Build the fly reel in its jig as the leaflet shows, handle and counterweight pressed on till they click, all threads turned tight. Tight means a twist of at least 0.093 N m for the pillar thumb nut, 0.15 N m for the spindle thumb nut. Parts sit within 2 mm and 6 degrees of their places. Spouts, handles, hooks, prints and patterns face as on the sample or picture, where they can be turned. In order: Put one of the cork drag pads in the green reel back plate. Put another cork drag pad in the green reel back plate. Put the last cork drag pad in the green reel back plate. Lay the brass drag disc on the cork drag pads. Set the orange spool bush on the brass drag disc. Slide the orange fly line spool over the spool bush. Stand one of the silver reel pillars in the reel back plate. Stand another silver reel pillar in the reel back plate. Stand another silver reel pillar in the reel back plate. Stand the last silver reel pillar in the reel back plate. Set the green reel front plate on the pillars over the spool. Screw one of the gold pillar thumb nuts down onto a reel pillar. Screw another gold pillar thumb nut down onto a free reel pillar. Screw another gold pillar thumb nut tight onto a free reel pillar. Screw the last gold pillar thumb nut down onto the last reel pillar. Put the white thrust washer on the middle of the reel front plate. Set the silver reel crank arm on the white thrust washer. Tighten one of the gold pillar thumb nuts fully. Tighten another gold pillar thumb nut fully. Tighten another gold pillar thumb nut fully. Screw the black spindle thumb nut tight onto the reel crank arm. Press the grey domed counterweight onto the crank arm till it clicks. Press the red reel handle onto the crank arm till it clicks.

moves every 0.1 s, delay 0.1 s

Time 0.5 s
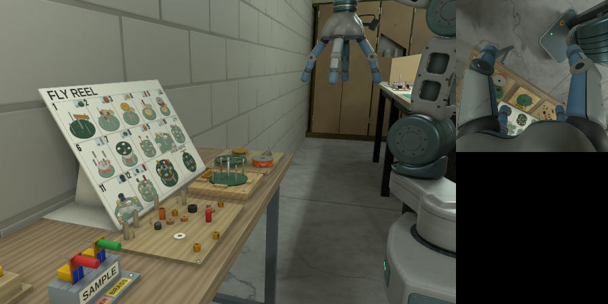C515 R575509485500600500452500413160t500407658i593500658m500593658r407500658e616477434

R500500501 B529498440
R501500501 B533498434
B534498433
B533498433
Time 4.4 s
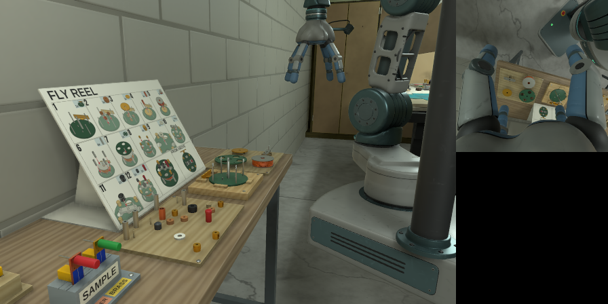C515 R557514509501600500426500432160t500407658i593500658m500593658r407500658e597464453

R436538463501497501500e477502495
R441537456501496501500e479502493
R449536452500496501500e480502491
R457535452500497501500e482502490
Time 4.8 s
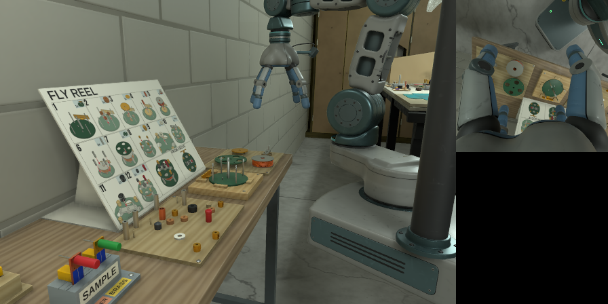C515 R531530493501600500430501429160t500407658i593500658m500593658r407500658e588465451

R466532453500498501500e484502490
R474528457499498501500e488501491
R481523464499498501500e490501492
R488517472500498501500e493501494
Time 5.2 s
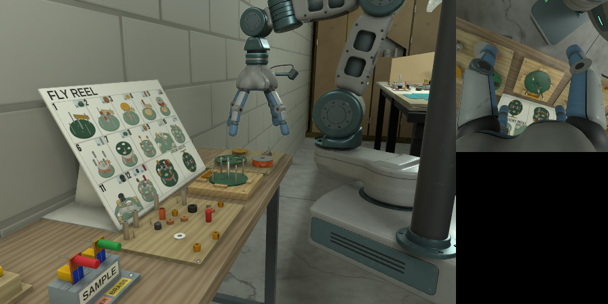C515 R517544474500600500432500427160t500407658i593500658m500593658r407500658e582466447

R493510481e497501496
R497505490e498501498
hold
R500500500499499500500
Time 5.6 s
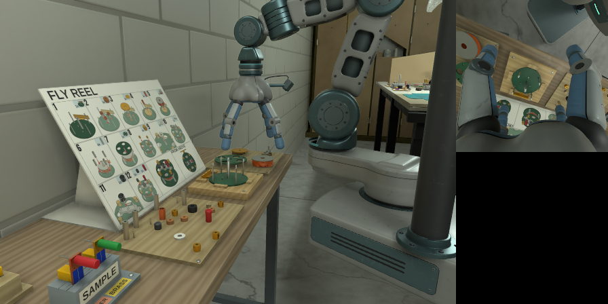C515 R514548468500600501433500426160t500407658i593500658m500593658r407500658e581466446

hold
hold
Ri502500499r498500499
Ri509500496r491500496
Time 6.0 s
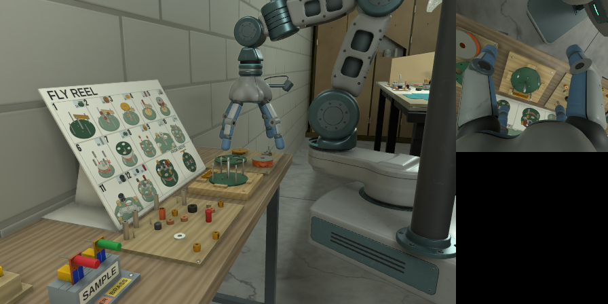C515 R514548468500600500434500425160t500407658i593500657m500593658r407500657e581466446

Ri515500492r485500492
Ri524500485r476500485
hold
Ri514500490r486500490
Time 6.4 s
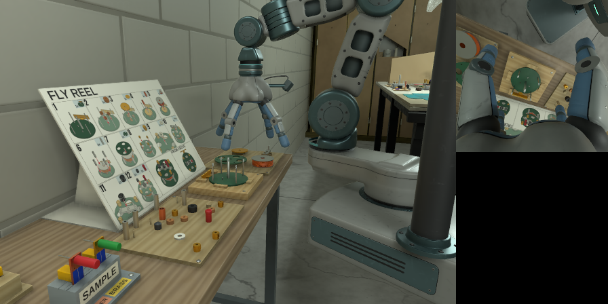C515 R514548468500600500434500425160t500407658i614500646m500593658r386500646e581466446

Ri507500494r493500494
Ri505500496r495500496
hold
R499498499500501500500t500511500i503500498m500490500r497500498
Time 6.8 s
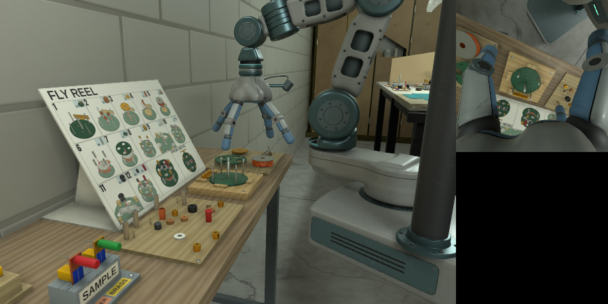C515 R514548468500600500434500425160t500407658i622500639m500593658r378500639e581466446

R497494495500504500500t500512500m500488500
R492492489500507500500t500511500m500489500
R487493482500512500500t500510499m500490499
R483496477500516500500t500511500m500489500
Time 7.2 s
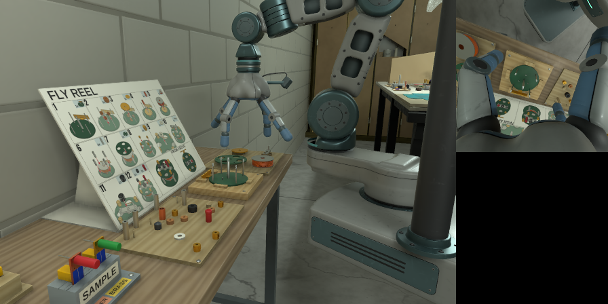C515 R511545463500600500426500433141t500421658i624500638m500580658r376500638e579466445

R482499475500517500500t500511500m500489500
R482500474500517500500t500512500m500489500
R482500474500517500500t500511500m500489500
R482500474500517500500t500511500m500489500
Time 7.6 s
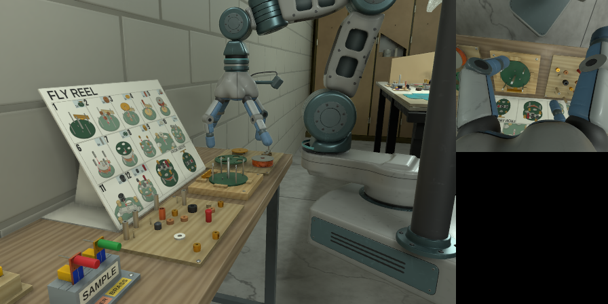C515 R503545452500600500411500454113t500435658i624500638m500567658r376500638e573465441

R482500474500517500500t500512500m500489500
R482500475499516500500t500512500m500489500
R482500475499516501500t500512500m500489500
R481501475500517501500t500512500m500488500
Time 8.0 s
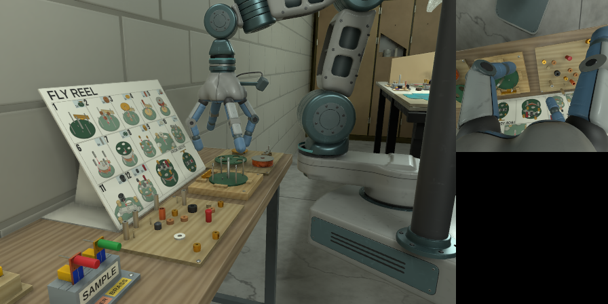C515 R495545442500600500403500477086t500450658i624500638m500555658r376500638e566464438

R482503474500517500500t500512500m500488500
R482505474500517500500t500513500m500487500
R482507475500517501500t500513500m500487500
R482509475500517501500t500513500m500487500
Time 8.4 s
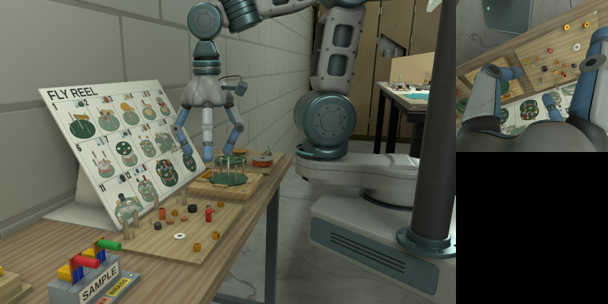C515 R487547431500600501400500503056t500465658i624500638m500540658r376500638e557463433

R483513475499516500500t500513500m500487500
R483516476499515500500t500512500m500487500
R484519479500514501500t500506499m500487499
R487522481500513501500t500504498m500494498
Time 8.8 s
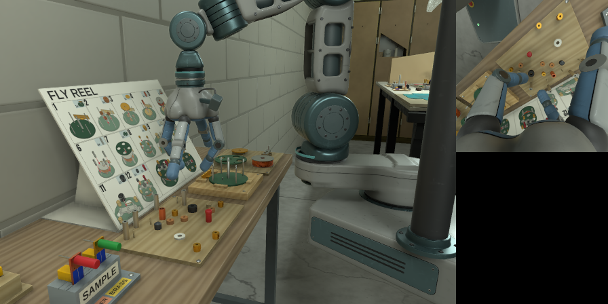C515 R480553421500600500403500525027t500479658i624500638m500526658r376500638e547463427

R490526484500510501500t500513494i497500503m500482491r503500503
R493525489500507500500t500502499i500500499m500496498r500500499
R496520495500504500500t500509496i497500502m500484493r503500502
R498513498t500513492i496500503m500477486r504500503
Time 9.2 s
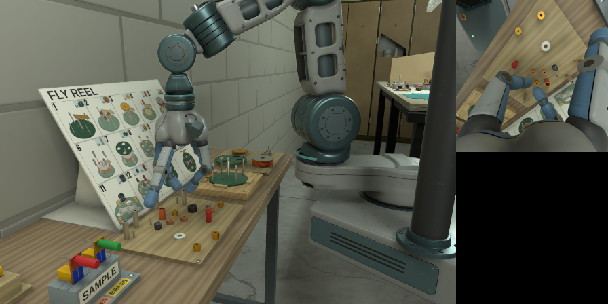C515 R477564416501600501407501537009t500486654i623500639m500514653r377500639e539464424

R500506500t500518489i493500506m500473482r507500506
Rt500493504i503500498m500509505r497500498
Rt500491505i499500501m500512507r501500501
Rt500490505i505500495m500513507r495500495
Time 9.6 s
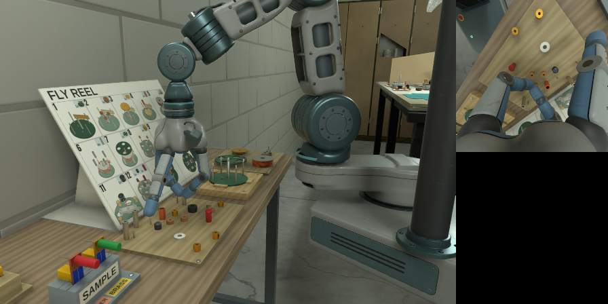C515 R477565416500600500407500537004t500487654i620500641m500510652r380500641e538464424

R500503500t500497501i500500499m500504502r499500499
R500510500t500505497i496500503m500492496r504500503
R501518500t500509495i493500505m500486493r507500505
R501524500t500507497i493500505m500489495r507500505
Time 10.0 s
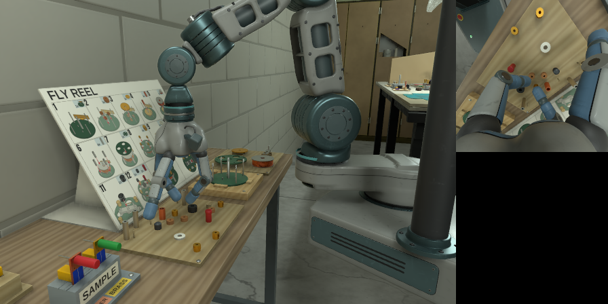C515 R477569416500600500407500536002t500488653i618500643m500509652r382500643e536464423

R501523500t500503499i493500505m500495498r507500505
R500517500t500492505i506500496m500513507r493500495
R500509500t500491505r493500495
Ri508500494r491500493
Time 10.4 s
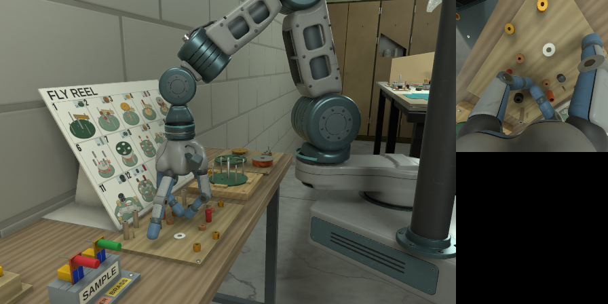C515 R477577416501600500407500536011t500484656i619500643m500514655r381500643e532466423

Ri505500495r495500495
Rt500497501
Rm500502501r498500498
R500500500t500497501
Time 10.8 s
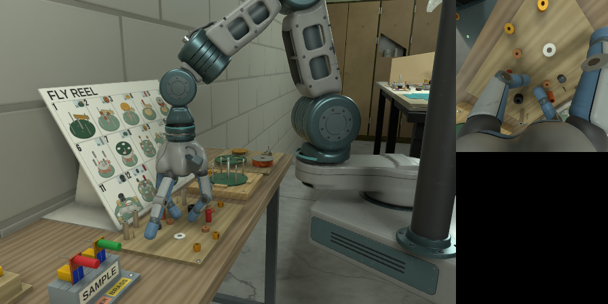C515 R477577416500600500407500536017t500482657i623500638m500518657r376500638e532466423

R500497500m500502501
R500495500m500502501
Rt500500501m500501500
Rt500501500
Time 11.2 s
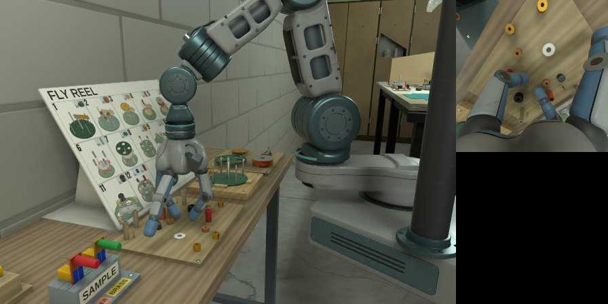C515 R477575415500600500407500536021t500480658i624500638m500519658r376500638e533465423

hold
Rm500499500
R501497500
R501491500
R505483496
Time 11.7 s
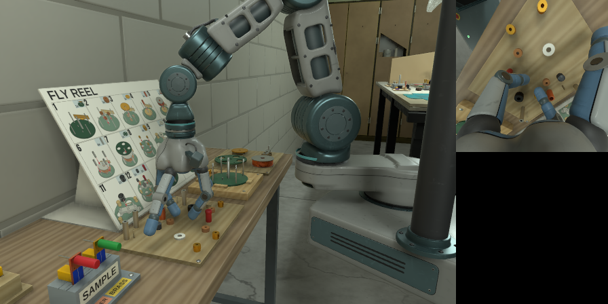C515 R477574415500600500407500536019t500481658i624500638m500519658r376500638e534465423

R511475489
R518476482
R523486478
R522495478
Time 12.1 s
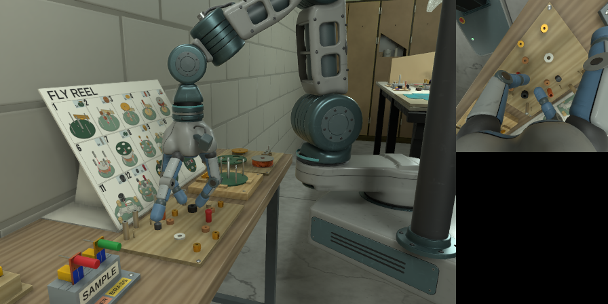C515 R484565409500600500407500537019t500481658i624500638m500519658r376500638e544463422

R517499484
R511500491
R505500496
hold
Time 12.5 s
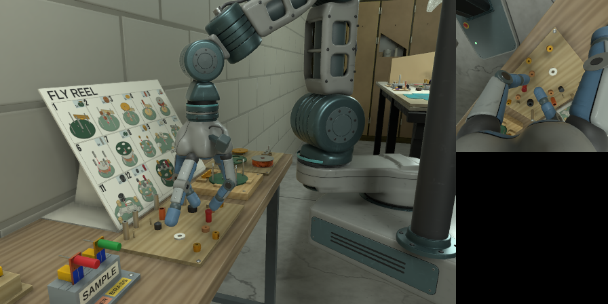C515 R489565404500600500407500536019t500481658i624500638m500519658r376500638e549463421

hold
hold
R500506500
R500513500
